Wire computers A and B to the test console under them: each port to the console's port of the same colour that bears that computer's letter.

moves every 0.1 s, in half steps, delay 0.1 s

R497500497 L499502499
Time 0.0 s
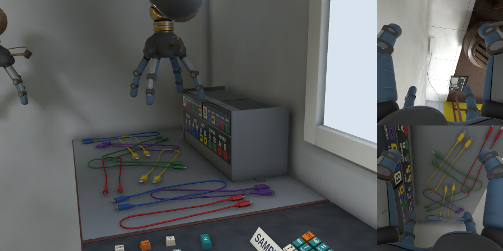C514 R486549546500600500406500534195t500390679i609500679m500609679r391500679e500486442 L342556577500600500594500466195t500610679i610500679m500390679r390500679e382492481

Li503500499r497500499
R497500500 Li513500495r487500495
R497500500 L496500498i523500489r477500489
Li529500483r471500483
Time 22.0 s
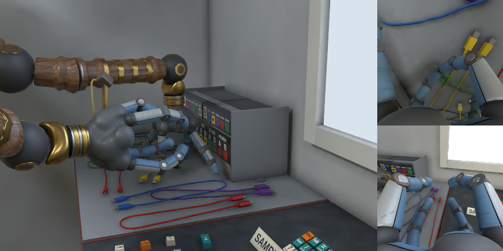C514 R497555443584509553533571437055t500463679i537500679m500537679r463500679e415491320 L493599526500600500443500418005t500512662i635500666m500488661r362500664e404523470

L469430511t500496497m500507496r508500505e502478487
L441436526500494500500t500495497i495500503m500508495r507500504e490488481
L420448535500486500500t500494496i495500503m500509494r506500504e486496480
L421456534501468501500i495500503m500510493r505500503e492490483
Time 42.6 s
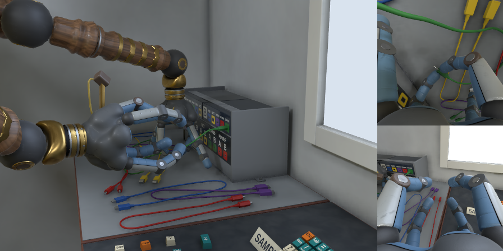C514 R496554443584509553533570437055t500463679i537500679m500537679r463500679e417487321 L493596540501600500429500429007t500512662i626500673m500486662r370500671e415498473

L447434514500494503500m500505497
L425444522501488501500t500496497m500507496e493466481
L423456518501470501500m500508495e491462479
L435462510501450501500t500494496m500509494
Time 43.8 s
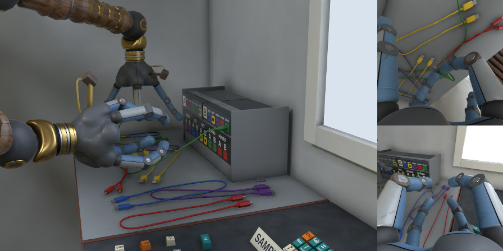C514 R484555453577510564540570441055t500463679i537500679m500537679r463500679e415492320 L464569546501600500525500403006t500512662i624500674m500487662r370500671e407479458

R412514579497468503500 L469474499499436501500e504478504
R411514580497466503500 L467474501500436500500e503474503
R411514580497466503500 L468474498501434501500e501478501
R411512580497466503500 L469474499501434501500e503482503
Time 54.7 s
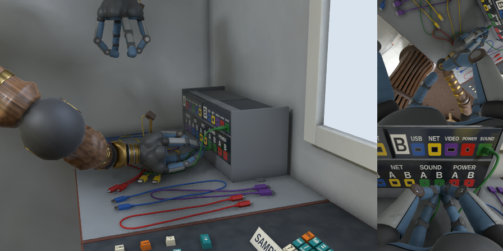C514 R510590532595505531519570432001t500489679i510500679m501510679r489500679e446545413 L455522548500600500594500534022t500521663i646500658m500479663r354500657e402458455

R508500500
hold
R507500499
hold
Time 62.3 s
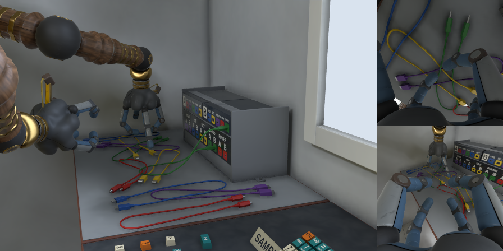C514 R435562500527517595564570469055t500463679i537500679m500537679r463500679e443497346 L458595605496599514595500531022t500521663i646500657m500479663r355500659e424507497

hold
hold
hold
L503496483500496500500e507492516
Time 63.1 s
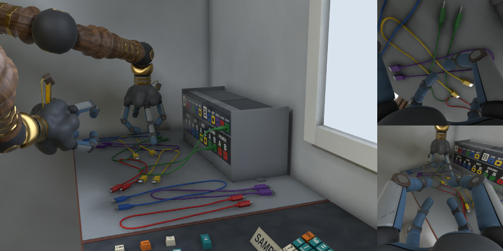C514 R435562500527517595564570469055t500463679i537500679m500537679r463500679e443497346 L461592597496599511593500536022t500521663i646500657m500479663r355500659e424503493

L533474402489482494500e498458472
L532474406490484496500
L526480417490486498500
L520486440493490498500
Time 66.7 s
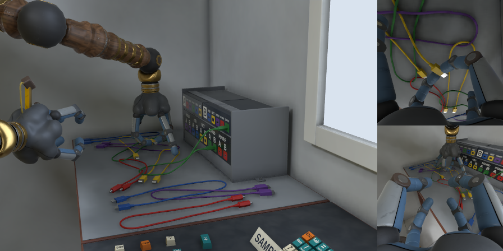C514 R430561484527517595564570469055t500463679i537500679m500537679r463500679e422497325 L472595572500600500579500562009t500514662i627500670m500486662r374500672e420499483

L500412497i493500504r505500503e513452510
L499410496i494500503r505500502e512454513
L499410499i494500503r502500501e510454510
L497416497500506503500i495500503r502500500e510458513
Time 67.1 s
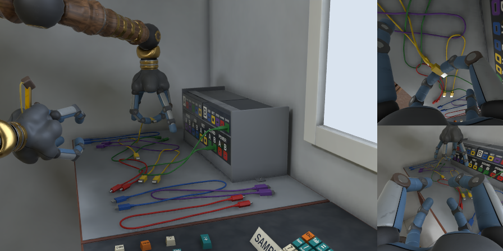C514 R430562484527517595564570469055t500463679i537500679m500537679r463500679e422497325 L472576572500600500579500562009t500514662i619500675m500486662r381500676e421488480

L496428490500526503500r503500501e507466510
L493446484500546500500e503470503
L491470479500560500500e501482501
L491488479500560500500e500498500
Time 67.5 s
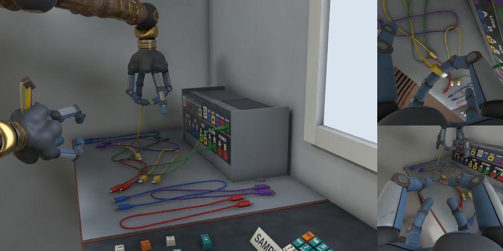C514 R430562484527518595564570469055t500463679i537500679m500537679r463500679e422497325 L471562570500600500591500541009t500514662i616500677m500486662r383500676e420479477

L493498487501538501500e504500507
Le510504519
hold
hold
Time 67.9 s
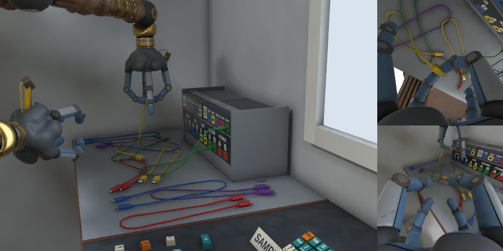C514 R430561483527517595564570469055t500463679i537500679m500537679r463500679e422497325 L470561568500600500598500518009t500514662i615500677m500486662r383500677e419479475

hold
hold
hold
R500502492 L499500496
hold
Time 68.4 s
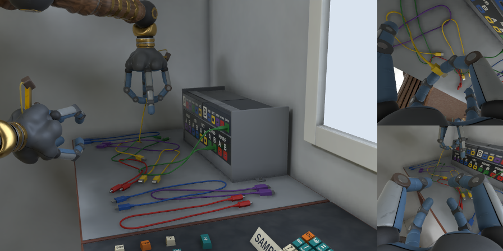C514 R430561484527517595564570469055t500463679i537500679m500537679r463500679e422497326 L470561568500600500598500519009t500514662i615500677m500486662r383500677e419479475

hold
hold
Re508512509 L495500489500528500500
L489498480500558500500
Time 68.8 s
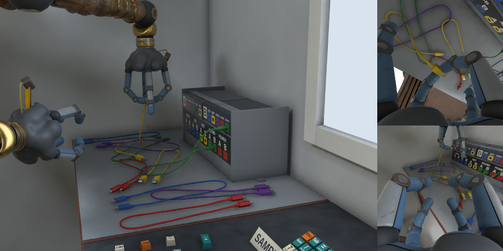C514 R430562483527518595564570469055t500463679i537500679m500537679r463500679e421497325 L470561568500600500599500516009t500514662i615500677m500486662r383500677e418479475

R500500494 L488496476500568500500
L489496477500566500500e500500500
L491498479500566500500e500498500
L489498480500566500500e500500500
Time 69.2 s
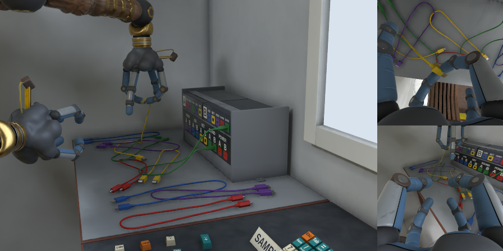C514 R430561483527517595564570469055t500463679i537500679m500537679r463500679e420497325 L467560563500600500594500466009t500514662i615500677m500486662r383500677e416479471

L488500479500566500500
L489498477500566500500e500500500
L489498477500566500500e500500500
L489498477500566500500
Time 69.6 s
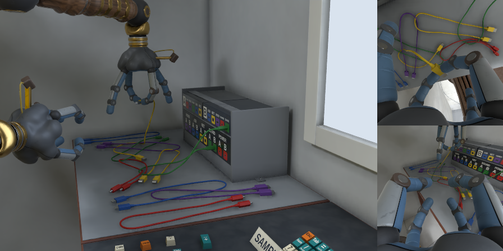C514 R430561483527517595564570469055t500463679i537500679m500537679r463500679e420497325 L465560559500600500566500425009t500514662i615500677m500486662r383500677e413480467

L488498479501566501500e500502500
L489496477501566501500e500498500
L489498477500566500500e500500500
L488498479500566500500e500502500
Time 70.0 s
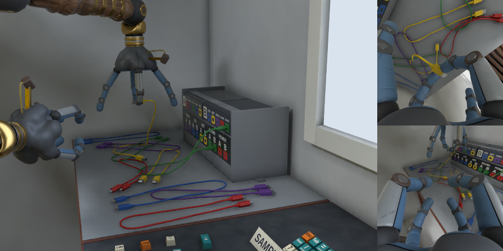C514 R430561483527517595564570469055t500463679i537500679m500537679r463500679e420498325 L463559555500600500520500402009t500514662i615500677m500486662r383500677e410480462

L489498477499566501500e501500501
L489498477499566501500
L489498477500566500500
L489498477500566500500e499504499
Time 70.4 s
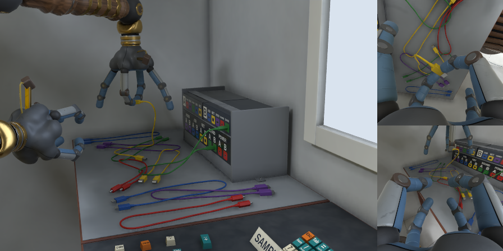C514 R430561483527517595564570469055t500463679i537500679m500537679r463500679e420498325 L461559551500600500476500403009t500514662i615500677m500486662r383500677e408480459

L489498477500566500500e500500500
L488498479500566500500e500498500
L489498477500566500500e500498500
L491498476500566500500e499502499
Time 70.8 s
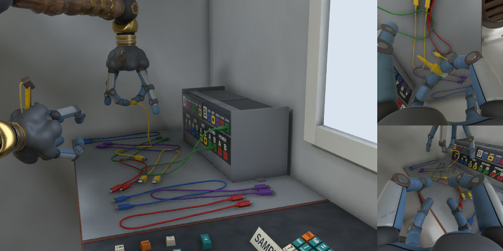C514 R430561483527517595564570469055t500463679i537500679m500537679r463500679e420498325 L458558546500600500427500431009t500514662i615500677m500486662r383500677e404481455

L489500477500566500500e499506499
L489498477500568500500e499504499
L489498477500568500500e499504499
L489498480500566500500e500504500
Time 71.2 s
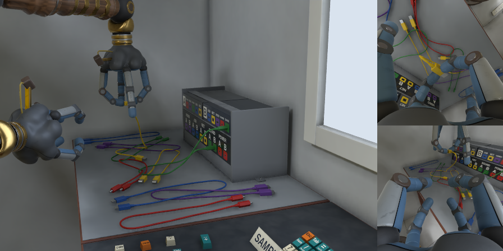C514 R430561483527517595564570469055t500463679i537500679m500537679r463500679e420498325 L456558542501600500403500476009t500514662i615500677m500486662r383500677e401482451

L492504486501564501500e504504504
R501502499 L497510494501560501500
R505502511 L508526520499540501500
R511502529 L519538543500520500500
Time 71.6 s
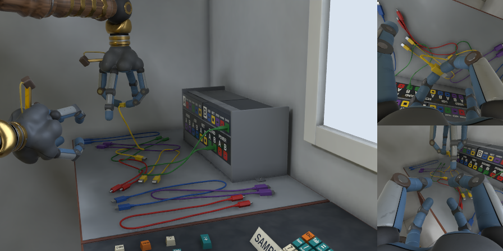C514 R430561483527517595564570469055t500463679i537500679m500537679r463500679e420498325 L455558539500600500402500518009t500514662i615500677m500486662r383500677e398483449

R516502551 L519536546
R517502564 L513526531
R516502554 L505514514
R511502537
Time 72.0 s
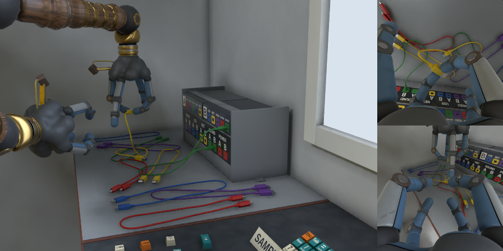C514 R434562496527517595564570469055t500463679i537500679m500537679r463500679e430503334 L459566549500600500404500527009t500514662i615500677m500486662r383500677e405488457

R504500516501500499500
L499498496
hold
hold
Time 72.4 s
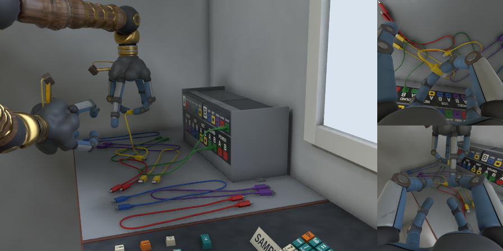C514 R435561500527517595565570469055t500463679i537500679m500537679r463500679e435504339 L459566549500600500404500527009t500514662i615500677m500486662r383500677e405488457

hold
hold
R500502497 L499500499500502500500
hold
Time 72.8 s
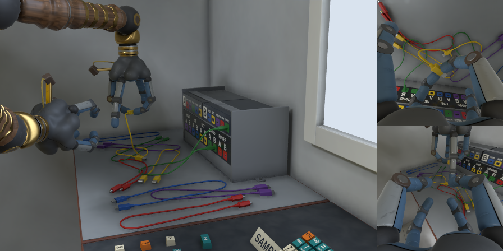C514 R435561500527517595565570469055t500463679i537500679m500537679r463500679e435504339 L459566549500600500404500527009t500514662i615500677m500486662r383500677e405488457

L499500496
R502502496
hold
hold
R511494500 Lt500488490m500520484r501500501
